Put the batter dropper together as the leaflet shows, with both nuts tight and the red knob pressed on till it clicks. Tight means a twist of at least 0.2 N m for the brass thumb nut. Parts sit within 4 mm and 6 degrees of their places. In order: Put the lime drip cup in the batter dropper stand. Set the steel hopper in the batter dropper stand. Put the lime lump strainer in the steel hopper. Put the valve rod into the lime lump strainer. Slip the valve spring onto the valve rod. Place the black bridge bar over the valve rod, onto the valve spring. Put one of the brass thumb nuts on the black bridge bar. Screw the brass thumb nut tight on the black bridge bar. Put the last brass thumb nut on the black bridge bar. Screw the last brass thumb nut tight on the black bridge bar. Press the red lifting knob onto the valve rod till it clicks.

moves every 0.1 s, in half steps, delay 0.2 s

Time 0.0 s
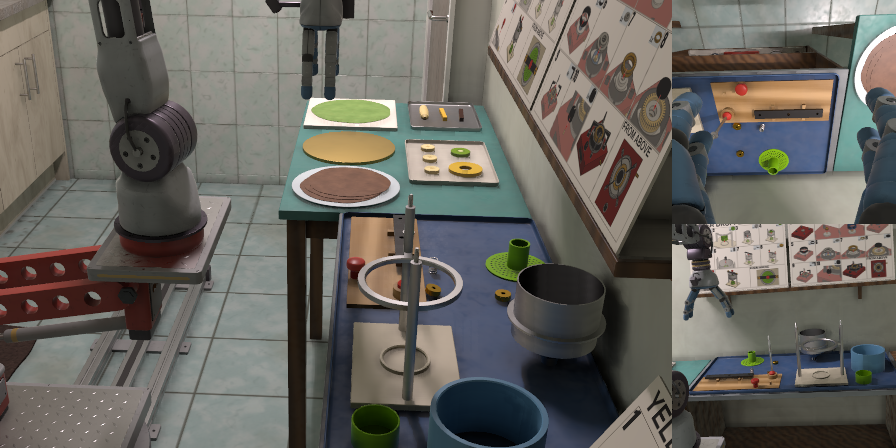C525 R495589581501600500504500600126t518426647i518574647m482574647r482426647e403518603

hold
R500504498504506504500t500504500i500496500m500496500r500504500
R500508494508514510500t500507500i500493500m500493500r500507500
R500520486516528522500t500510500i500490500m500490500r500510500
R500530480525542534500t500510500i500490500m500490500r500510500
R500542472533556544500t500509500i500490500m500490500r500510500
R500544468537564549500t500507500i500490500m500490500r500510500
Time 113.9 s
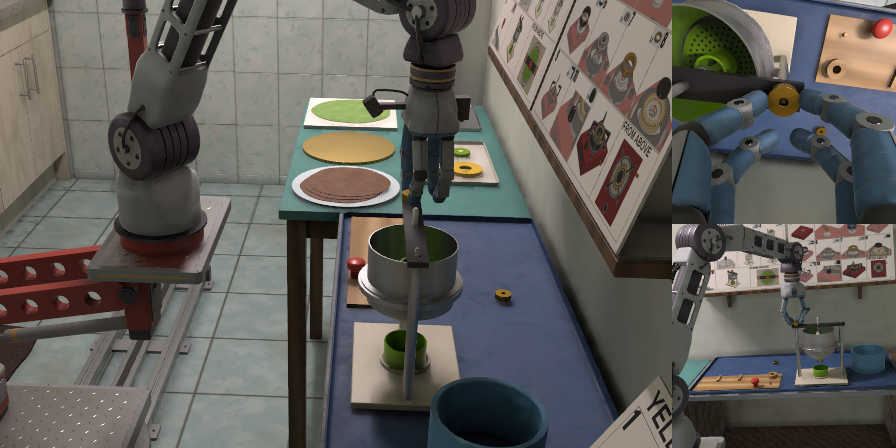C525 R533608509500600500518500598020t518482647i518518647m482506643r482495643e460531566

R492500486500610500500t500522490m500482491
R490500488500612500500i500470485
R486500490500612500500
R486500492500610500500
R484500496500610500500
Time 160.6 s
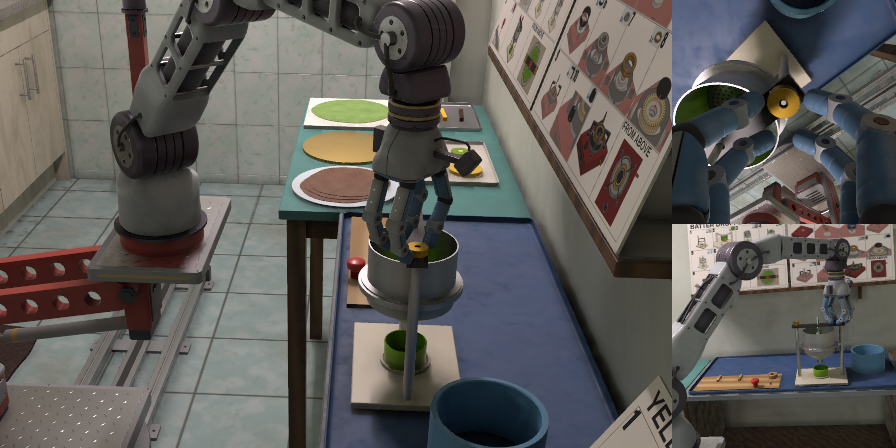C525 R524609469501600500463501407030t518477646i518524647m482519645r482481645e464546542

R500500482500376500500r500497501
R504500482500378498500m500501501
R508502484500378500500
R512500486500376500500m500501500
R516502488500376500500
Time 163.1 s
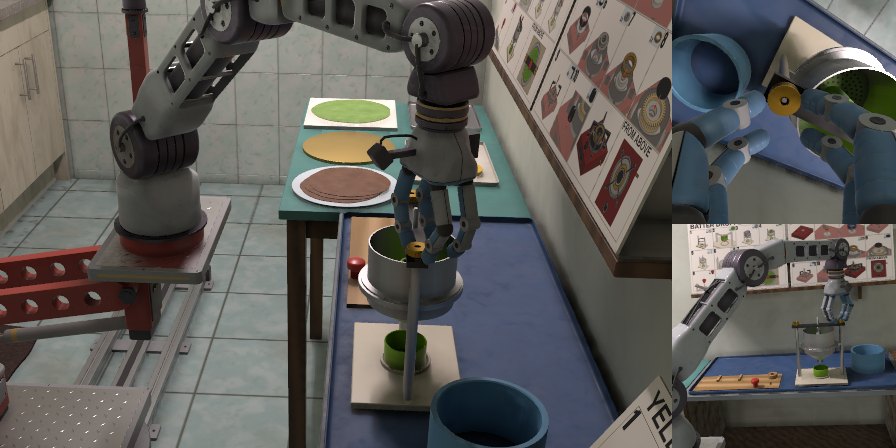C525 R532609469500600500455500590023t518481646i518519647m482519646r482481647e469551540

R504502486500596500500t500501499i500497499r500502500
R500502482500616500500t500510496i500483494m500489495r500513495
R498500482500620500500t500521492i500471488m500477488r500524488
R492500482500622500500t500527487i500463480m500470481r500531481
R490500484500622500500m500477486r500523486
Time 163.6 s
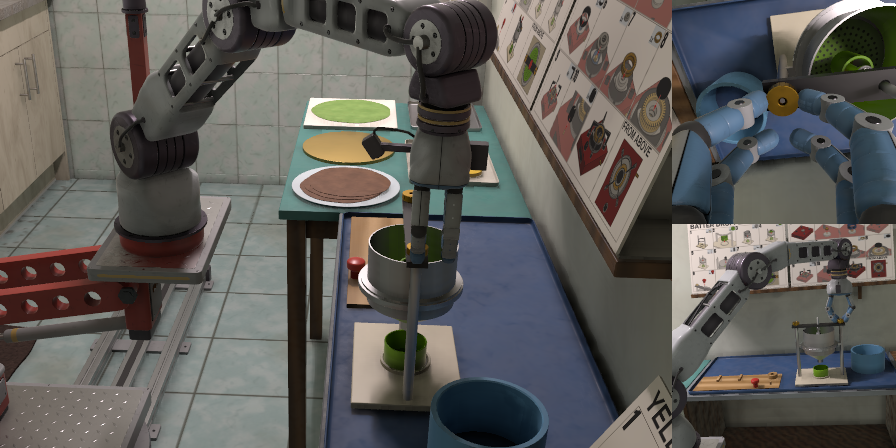C525 R532609466501600500534500594019t518482647i518517647m482506643r482494643e470554537

R486500488500620500500
R484500492500620500500
R482500496500620502500
R482500500502622502500
R482500504500622500500
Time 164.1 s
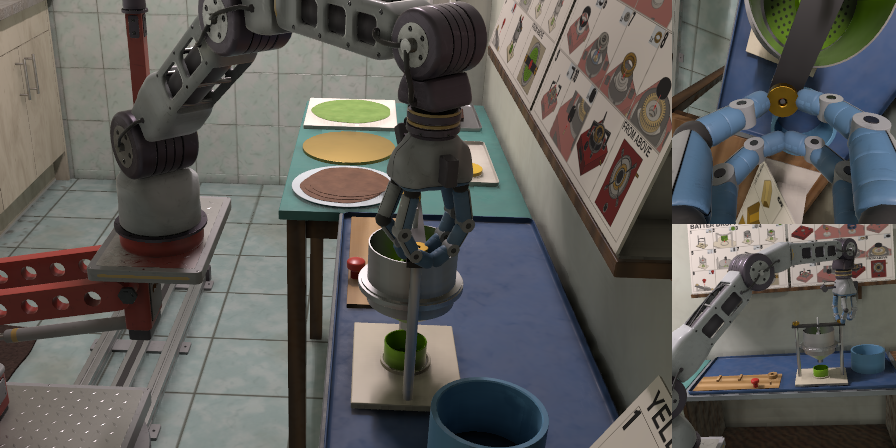C525 R528609463501600500599499513018t518483646i518517646m482505642r482495642e469554536

R484500508500620500500
R486500512500620500500
R488500514500622500500
R492500518500622500500
R496500520500618500500
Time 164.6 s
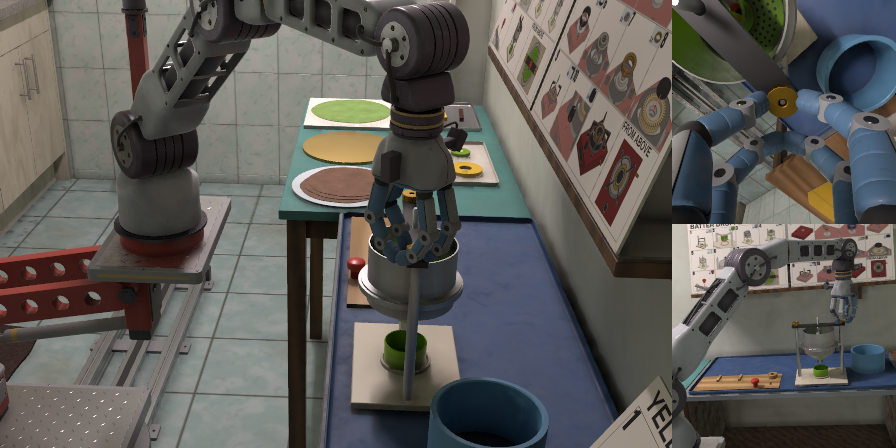C525 R524609465501600500557499418018t518483646i518517646m482505642r482495642e465549539

R500500518500608500500
R502500516500598500500
R504500516502588500500
R506500514502580500500
R508500512500574500500
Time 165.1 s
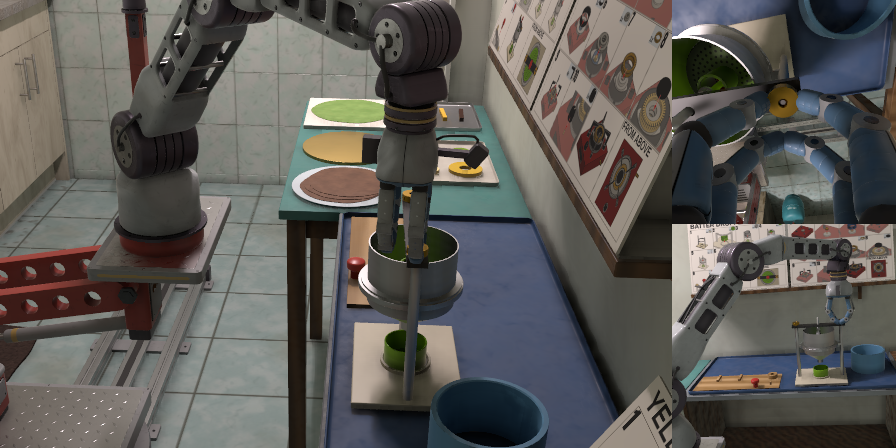C525 R523609469501600500460501408018t518483646i518517646m482505642r482495642e464546542

R508500510500570500500
R510500508500564500500
R510500508500556500500
R508500506500550500500
R508500504500544500500
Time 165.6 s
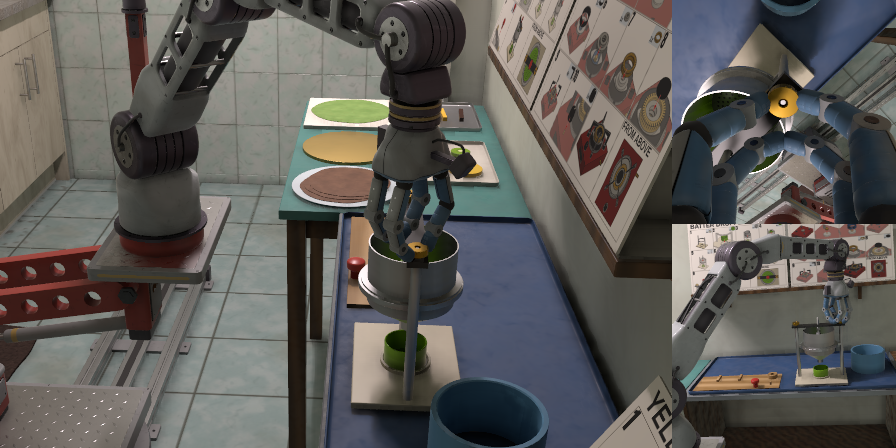C525 R525609471501600500419500441018t517483646i518517646m482505642r482495642e464545543

R506500502500528500500
hold
Ri499464480
Ri499464480
R502500502500504500500i498464480
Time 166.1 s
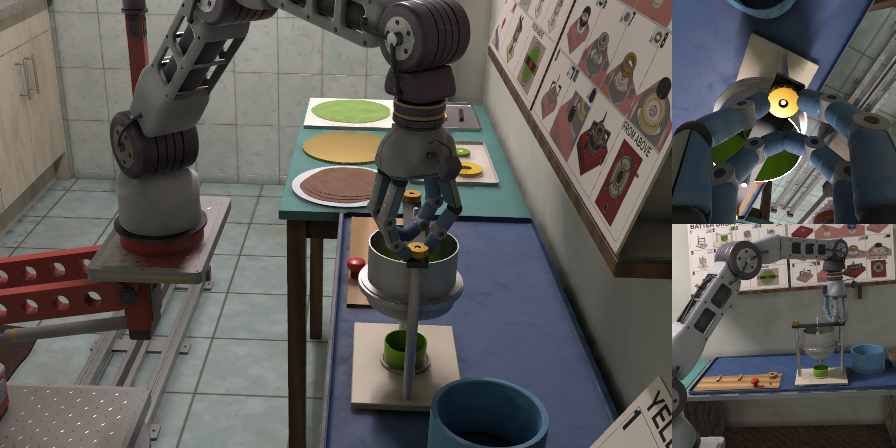C525 R526609471500600500409500460018t517483646i518517647m482505642r482495642e465545543

R506500502500528500500i498464480
R510500504500550500500i498464480
R508500502500540500500i498464480
Ri498464480
R502500500500504498500i498464480
Rt502526488i498464480
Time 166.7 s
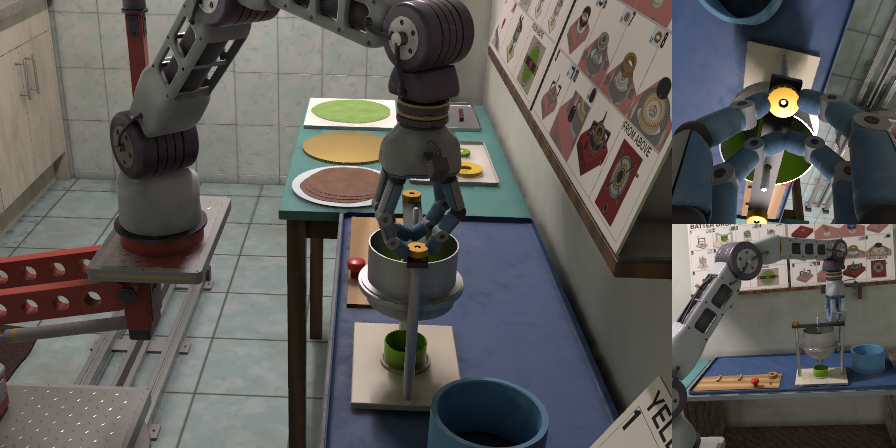C525 R527609472500600500401500484018t517483646i518517647m482505642r482495642e465546543

Ri498464480
R502500502500504500500i497464480
R506500502500528500500i497463480
R510500500500552500500i497463480
R508500500500542500500i497463480
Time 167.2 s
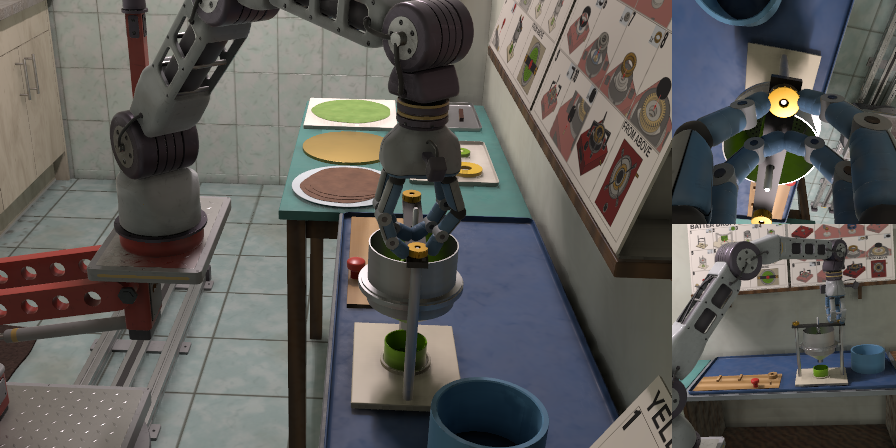C525 R527609472501600500400501492019t517483646i518518647m482505642r482495642e465546543

Rt501524488i497463480
R500500494t501523488i497463480
Ri497463480
Rt501518492i498471486m500483491r500517491
R500500494500504500500t501506498i499489497m500494498r500506498
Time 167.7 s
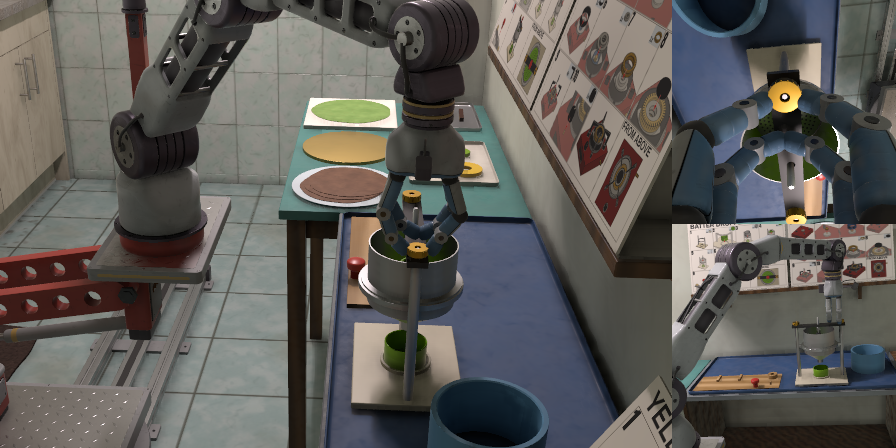C525 R528609473501600500401501510016t517485646i518517647m482505642r482495642e466546543

R500500494500506500500t500499500i500500501m500500501r500500501
Ri500501500m500500499r500499500
Rt500500499m500500499
Rt500501499i500500499m500500499r500500499
R498498498t500499499i500502499m500502499r500498499
R498486498500498500500t501494500i500505499m500510502r500490501
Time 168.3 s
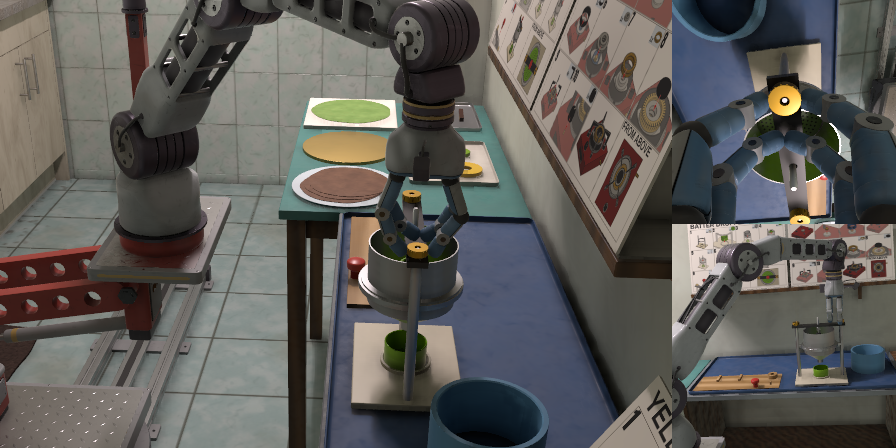C525 R528609472501600500401501513023t517481646i518520647m482507643r482493643e466547543

R498470504500494500500t501489500i500509499m500516503r500484503
R498452524500484500500t501487501i500510500m500519504r500481504
R497444550500474502500t500492500i500508500m500516502r500484502
R493452582498460502500t500497500m500511501r500490501
R490472606500450502500
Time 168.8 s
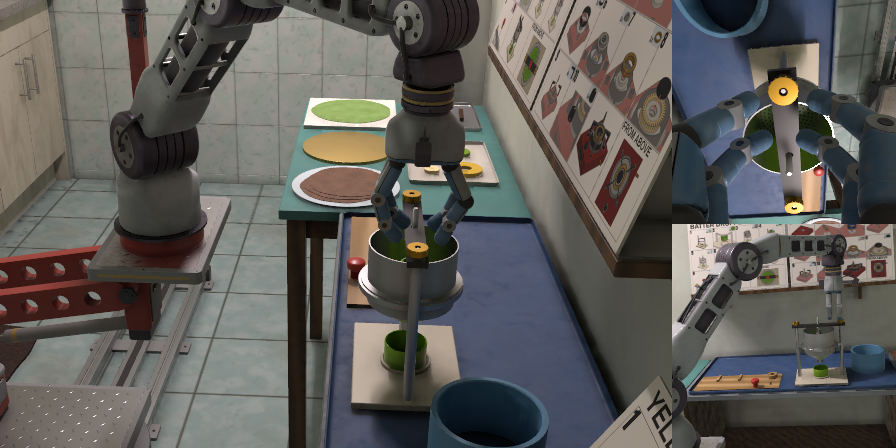C525 R528600477500600500400500502046t518468647i518530647m482526646r482474646e465543547

R486488620500444500500r500497500
R484502620500444500500
R480514618498444500500
R478532612500444500500
R476552602500444500500
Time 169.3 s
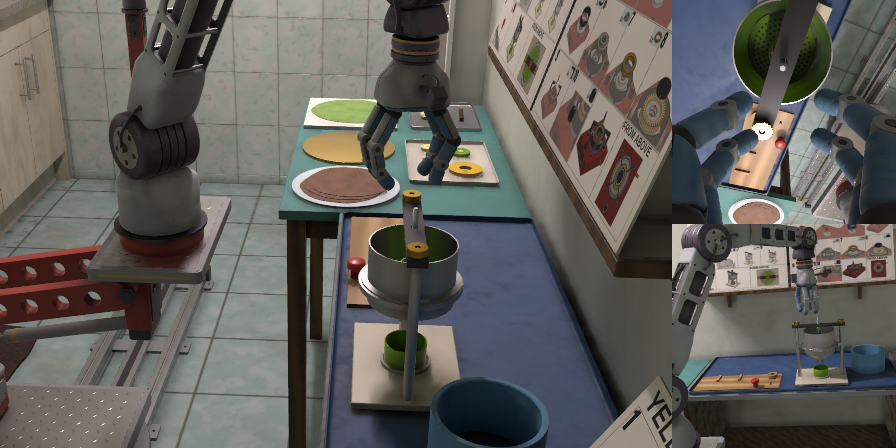C525 R525597504500600499408499460048t518468647i518532646m482531646r482468646e453528569

R473570590502446500500
R473584580502448502500
R473594570502450502500
R473598566502450500500
R471598564502452500500
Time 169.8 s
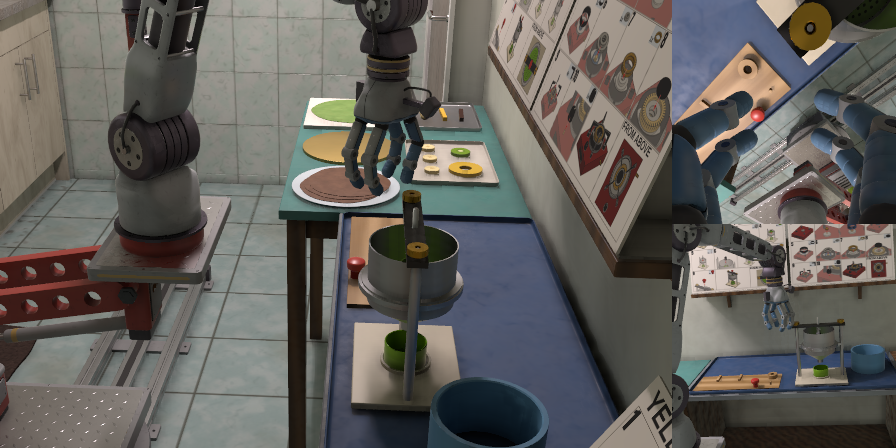C525 R518615528500600498439498421048t518468647i518532646m482531646r482468646e445522581

R469598564502452500500
R469596562502452500500
R469588556502456498500
R473578548502462498500
R481556534502472500500
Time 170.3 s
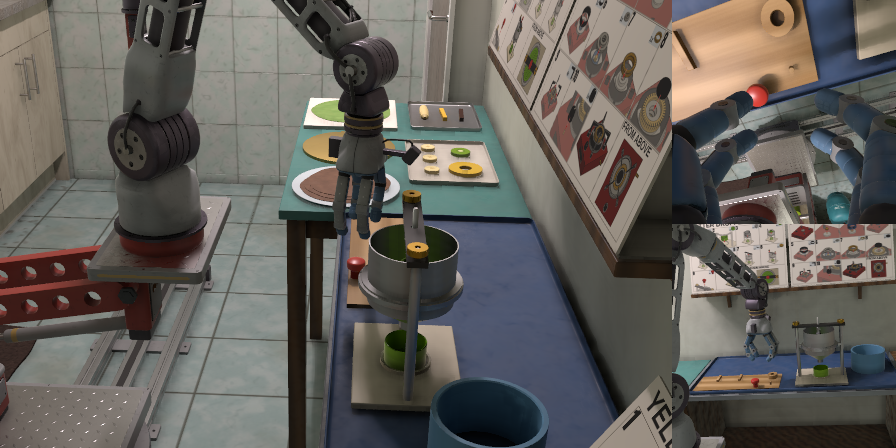C525 R510643546500600499482499402048t518468647i518532646m482531646r482468646e445522584

R488536522502484500500
R494516510500492500500
R498504504
hold
hold
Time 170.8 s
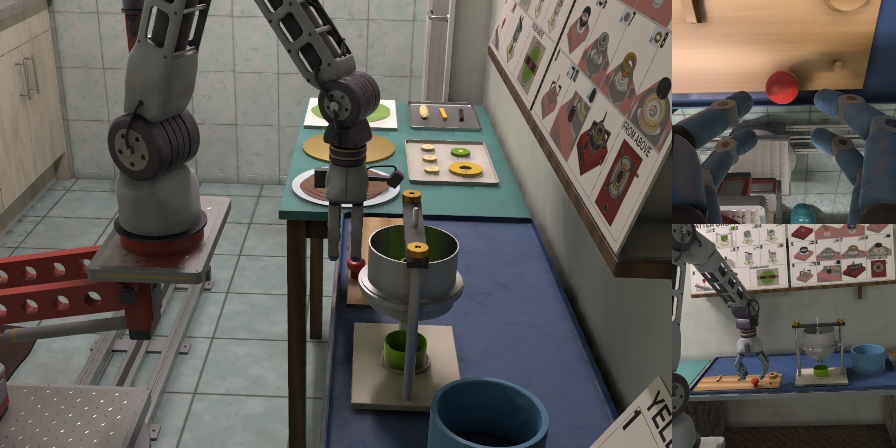C525 R507651552500600500497500400048t518468647i518532646m482531646r482468646e447522583

R500506500t500502500i500498500m500499500r500501500
R500516500t500501500i500499500
R500526500t500507498i500490498m500490498r500510498
R500528500t500501500i500499500m500500501r500501500
R500526500t500501500i500498500m500499500r500501500
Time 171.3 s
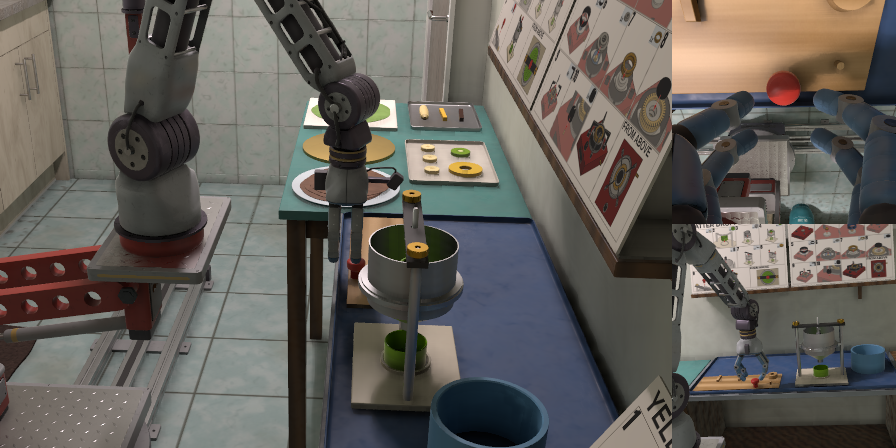C525 R507654552500600500497500400043t518470646i518530646m482529646r482470646e449523582

R502520500t500499501i500502501m500502501r500498501
hold
R500504500
hold
hold
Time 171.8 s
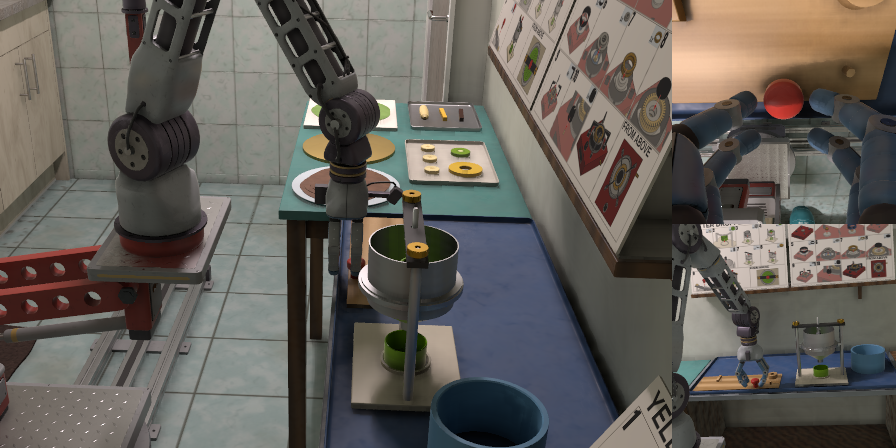C525 R507658552500600500497500400041t518471646i518529646m482528646r482471646e452524581

Rt500501500i500498500m500499500r500501500
Rt500505500i500495500m500495500r500505500
Rr500504500
Rt500505500i500495500m500496500r500504500
Rt500505500i500495500m500496500r500504500
Rm500496500r500504500
Rt501500500i500497500r500504500
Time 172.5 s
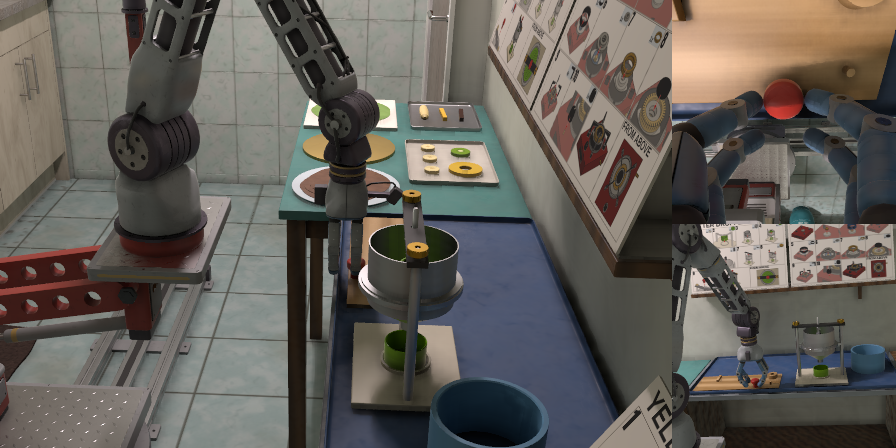C525 R507658552500600500497500400029t518478646i518523647m482523646r482476646e452524581

Rt500504499i500493498m500494499r500505499
Rt500513495i500481493m500484494r500516494
Rt500521491i500472487m500475488r500525488
Rt500518493i500476490m500482492r500519492
Rt500517494i500477491m500493497r500507497
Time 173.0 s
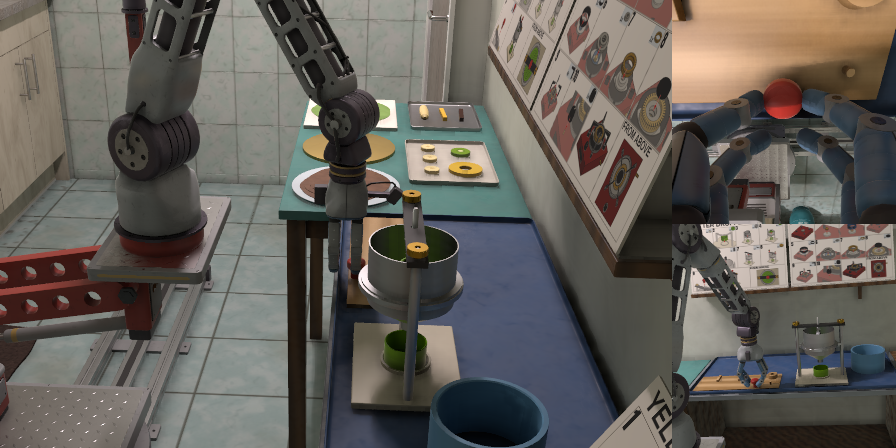C525 R507658552500600500497500400024t518480646i518520646m482507641r482492641e452524581

R500496500t500514495i500481493m500498500r500502500
R500484500t500512496i500483494m500500501r500500501
R500468498t500510497i500486496m500502502r500497502
R502448490502502500500t500508498i500489497m500504502r500495502
R506432478500506500500t500506499i500491498m500506503r500493503
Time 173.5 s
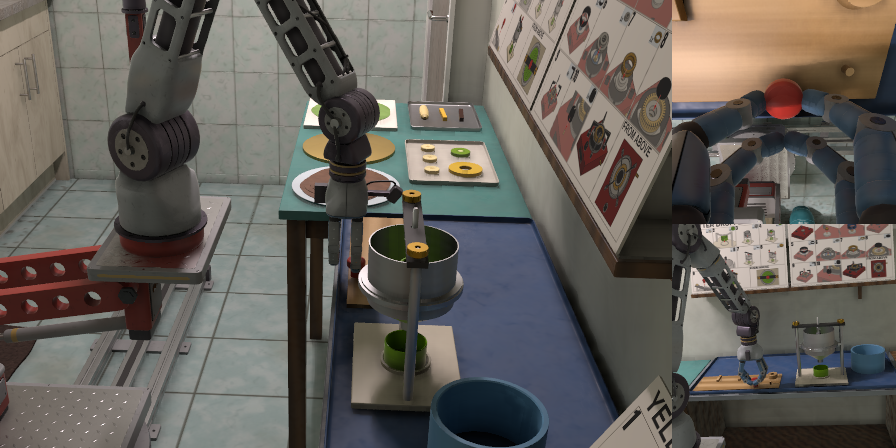C525 R507655552500600500497500400024t519480646i518520646m482507642r482492642e450523582

R506434468500508502500t500505498i500493498m500507502r500493502
R505448466500508502500t500504499i500494499m500507502r500494502
R504472476500506502500i500495499m500505501r500495501
Rt500504499
Ri501494498m500501500r500499500
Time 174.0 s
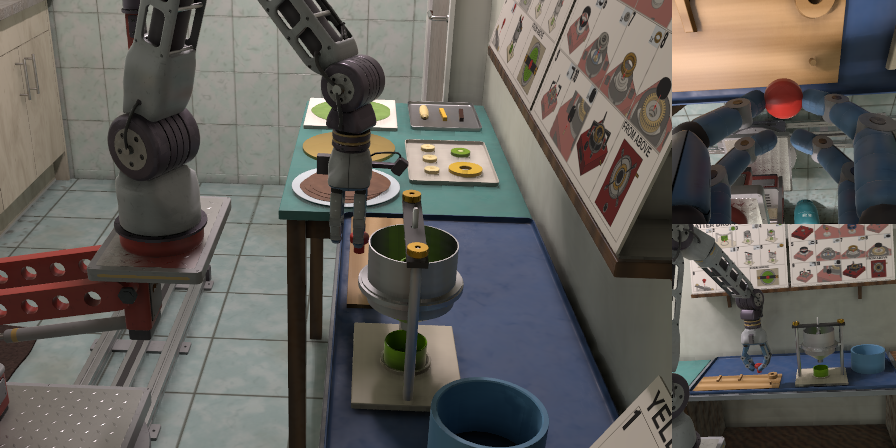C525 R508641545500600500491500400026t519479647i518521647m482516645r482484645e444521583

Rt500505499i501493498m500499500r500501500
R500500498t500506498i501491497m500497499r500503499
R502490490500502500500t500507498i501491497r500503499
R504476474500506502500t500506498r500502500
R507452450498512502500t500505498i501493498m500501500r500500501
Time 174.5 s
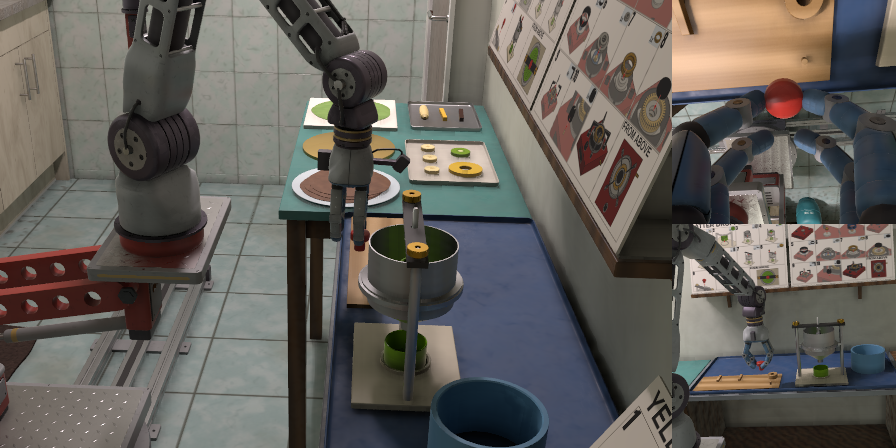C525 R508641545499600500491500400025t519480647i518521647m482515645r482484645e444521583

R509432430498518504500m500502501r500498501
R509416416498522504500t500504499i501495499m500503501r500497501
R509412410496522504500i501495499
R507410410496522502500t500505499i501493498m500501500r500500499
R507410410496524500500i501493498m500499500r500501500
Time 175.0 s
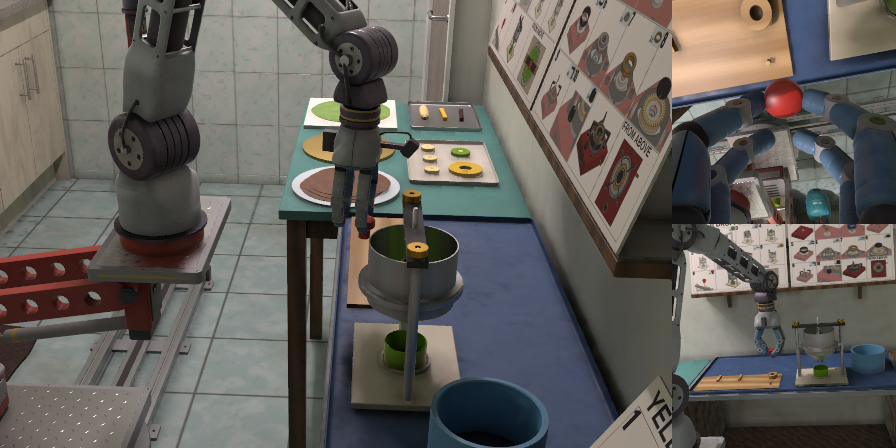C525 R510622526497600499475498403026t519479647i518521647m482516645r482483646e444522579

R513410408498524498500i501493498m500499500
R523416408500524498500i501494498r500499500
R537432409500522496500t500503498i501495498m500501500
R547448417502520494500t500503499i501495499m500502501r500498501
R541466437502516496500i501496499m500503501r500498501
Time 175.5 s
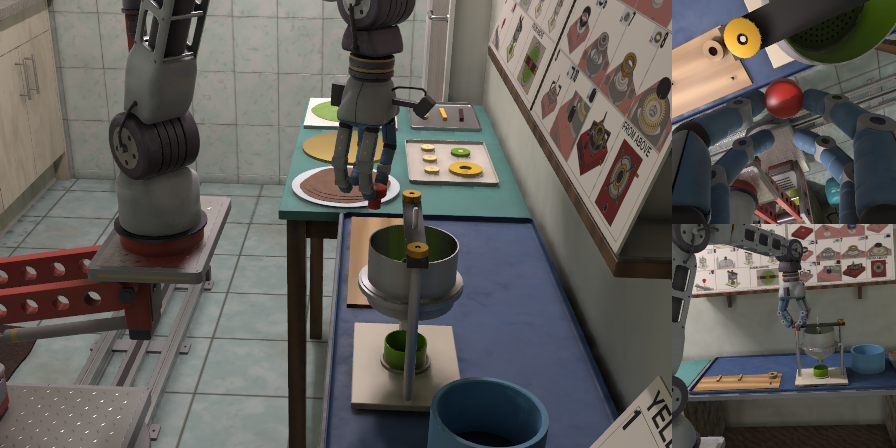C525 R515600502498600499455498411026t519480647i518522647m482516645r482483645e449526568

R529482460502510498500t500506498i501491497m500498499r500503499
R516494482500504498500t500508497i501488496m500494497r500507497
R506500494t500507498i501489497m500494498r500505498
Rt500507498i501489497r500503499
Ri501489497
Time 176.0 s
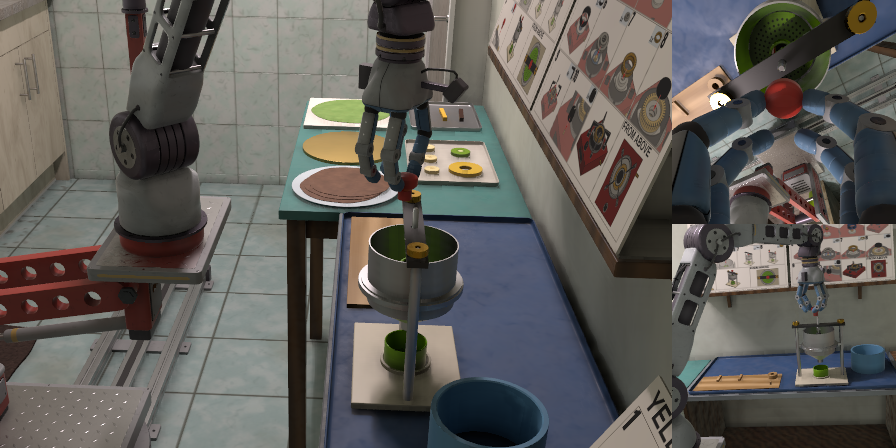C525 R521595492500600500448500415025t519480646i518521647m482513644r482487644e455532560

R502500500i501490497m500501500r500500501
R510502496t500506498i501492498m500502501r500498501
R518504494t500505498i501493498m500503501r500497501
R518508494t500504499i502494498m500504501r500496501
R512510496i502495499
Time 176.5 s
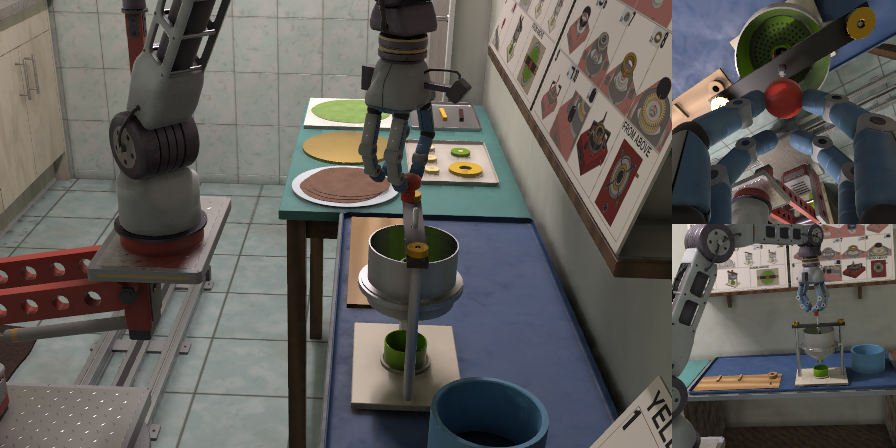C525 R523595492500600500448500415025t519480647i518521647m482513644r482486645e457533559

R506514498t500505499i502493498m500501500r500499500
R502514500t500507498i502491497m500498499r500502499
R502514500i502490497m500497499r500503499
R500514500i502490497
R500514500i502491497m500499500r500501500
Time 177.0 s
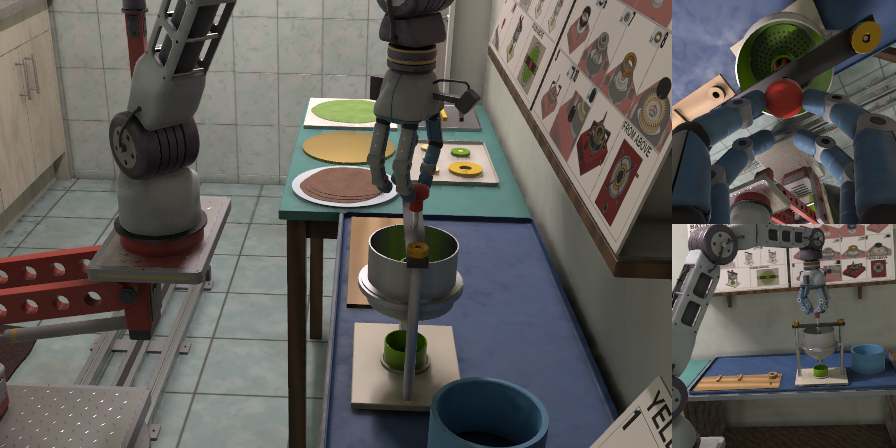C525 R525599491500600500448500415025t519480647i518521647m482514644r482485644e458534558

R500512500t500506499i502492498m500501501r500499501
R500512500t500505499i502493498m500502501r500498501
R500512500t500504499i502494499m500502501r500498501
Ri502495499m500503501r500497501
Rt500503499i502495499m500503501r500497501
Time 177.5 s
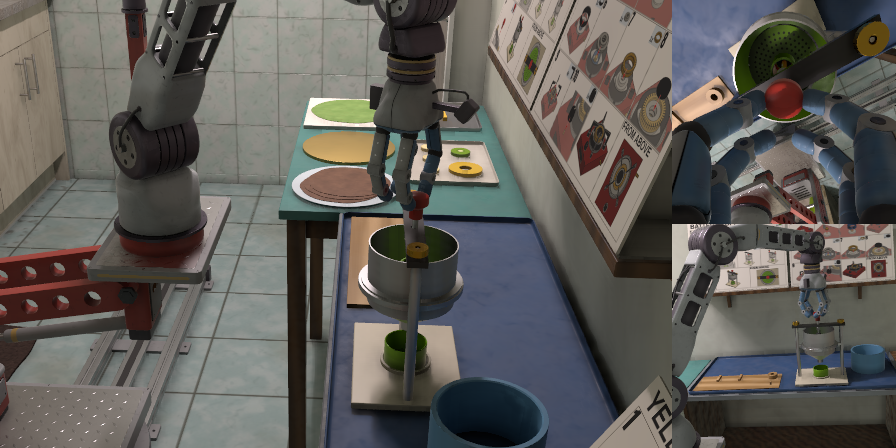C525 R525601491501600500448500415025t518480647i518521647m482515645r482484645e458534558

Ri501496499m500503501
Rt500502499i501496499r500498500
Rt500504499i501493499m500499500r500501500
R500502500t500505499i501491498m500497499r500503499
R500498500t500508497i501487496m500492497r500507497
R500496500i501487496
R500494500t500507498i501489497m500497499r500503499
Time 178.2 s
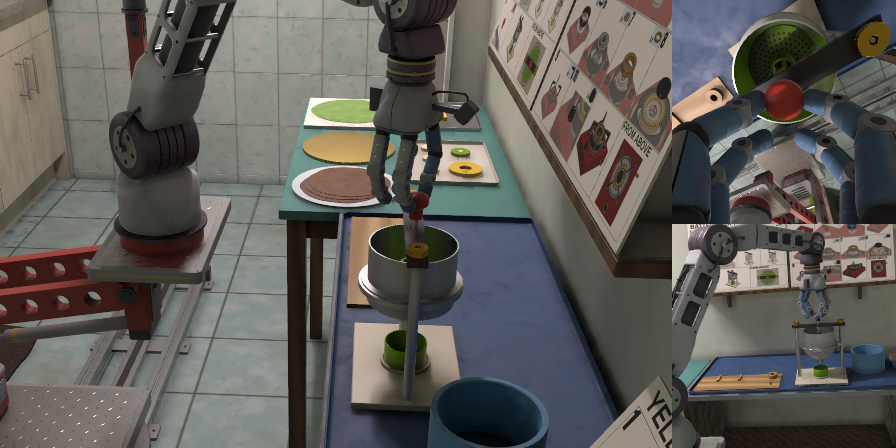C525 R525601491501600500448500415026t518480647i518521647m482513644r482486644e458534558

R500494500i501491498m500501501r500499501
Rt500506498i501491497m500503501r500498501
R500496500t500505499i501492498m500504501r500497501
Rt500504499i502494498m500504501r500496501
Rt500503499i501496499r500497501
R500498500500498500500t500501500i500499500m500499500r500501500
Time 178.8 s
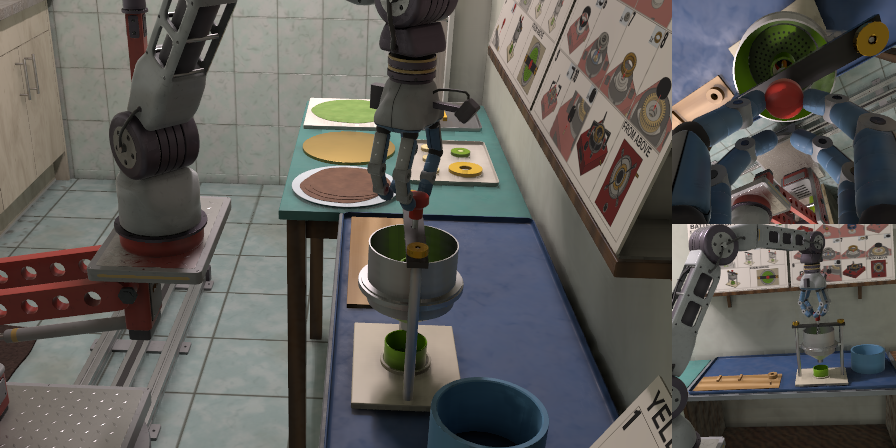C525 R525601491500600500448500415026t518479647i518521647m482515645r482485645e458534558

R500498500500496500500t500500499i500501500
R500500500500500500500t500499500
Ri500501500m500500499r500500499
R500500500500502500500t500498500i500501500m500501500r500499500
R500498500t500497500i500503500m500503500r500496500
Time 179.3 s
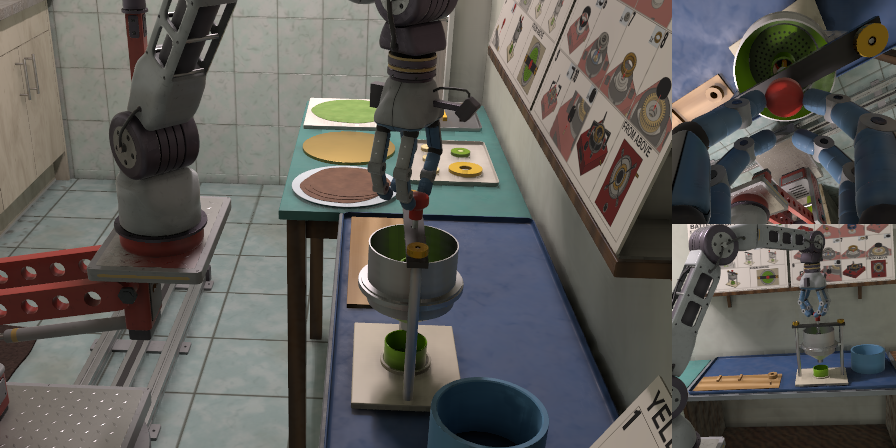C525 R525600491500600500448500414028t518478647i518523647m482514645r482485645e458534558

R500488500t500494500i500506500m500510501r500491501
R496474500t500492500i500508500m500514502r500487502
R476456500i500505499r500489501
R454444503m500508501r500492501
R434448501
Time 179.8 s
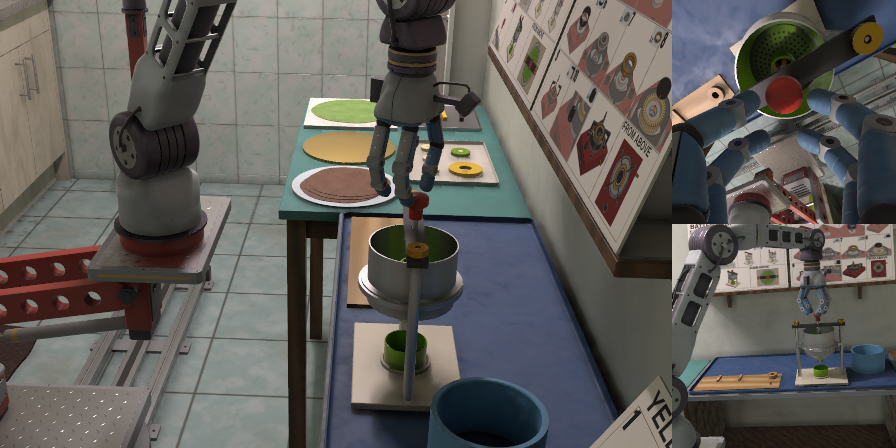C525 R524597491500600500448500415042t518471647i518529647m482524646r482475646e457533559

R428462501
R440474501
R462484503m500501500
R482494500
hold
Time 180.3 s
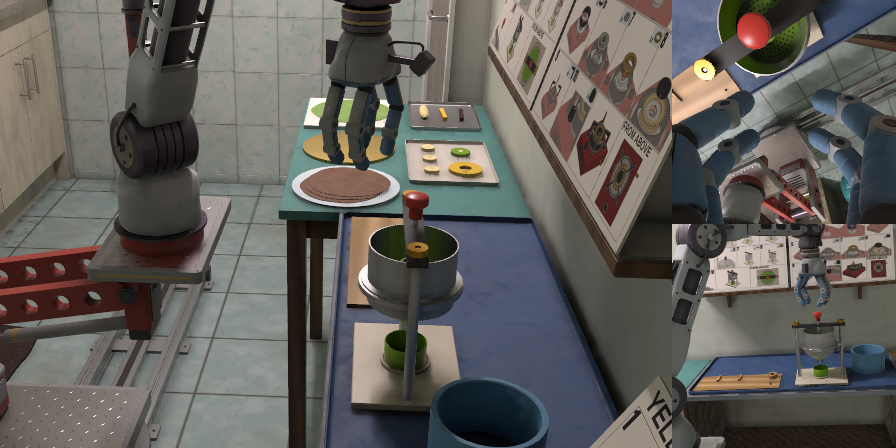C525 R509586492501600500448500415045t518469647i518530646m482530646r482470646e447527564

R500500500
hold
hold
hold
hold
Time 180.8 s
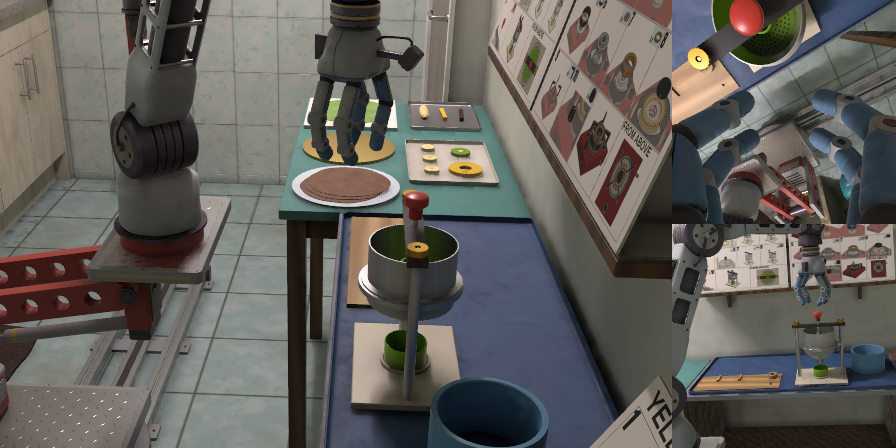C525 R507586492500600500448500415045t518469647i518530646m482530646r482470646e447527564

hold
hold
hold
hold
hold
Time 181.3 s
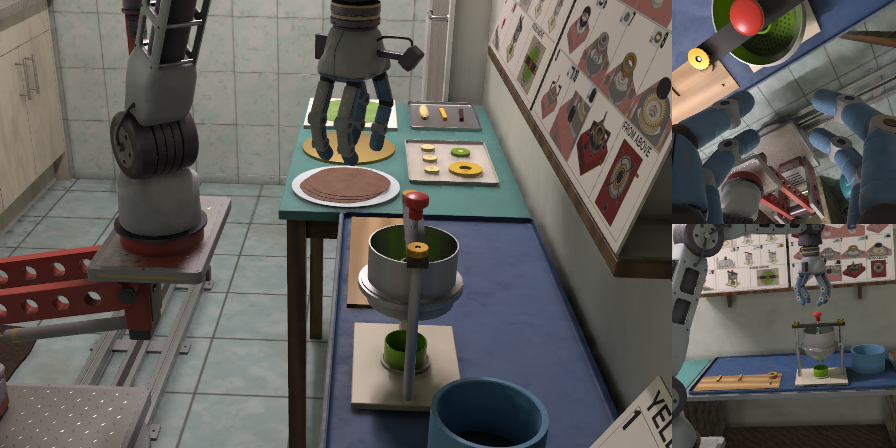C525 R507586492500600500448500415045t518469647i518530646m482530646r482470646e447527564

done
